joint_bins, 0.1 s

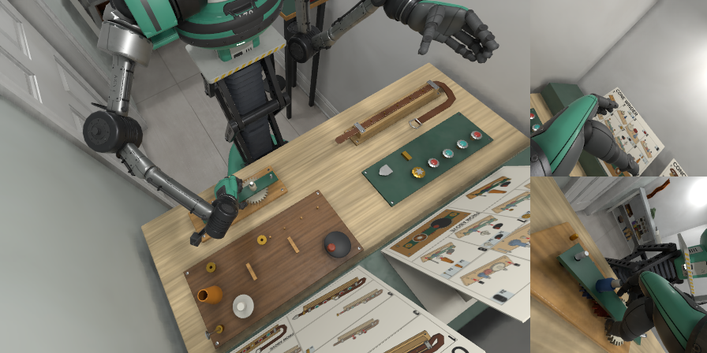R joints 47 47 -61 78 99 -106 -163, 374 -237 40, -1 42 -91, -100 -4 0, 29, tips 16 16 124, 15 77 125, 6 43 71, -10 40 62, -21 39 56. L joints 3 -1 16 140 19 -55 74, 486 260 391, 80 -60 -5, -60 -80 -2, 96, tips 15 12 123, 21 -106 124, 4 -106 125, -13 -107 122, -28 -104 102. Torso joints 398. Base. Camera 684 -247 770, -40 14 -91, 51 86 -9

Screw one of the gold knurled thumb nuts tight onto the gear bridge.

129 129 129 130 129 127 130 78 128 128 128 128 128 128 128 128 128 128 128 128 128 127 129 128 128 128 128 128 128 128 255 128 128 128 128 128 128 128 128 128 128 128 128 128 128 128 128 128 128 128
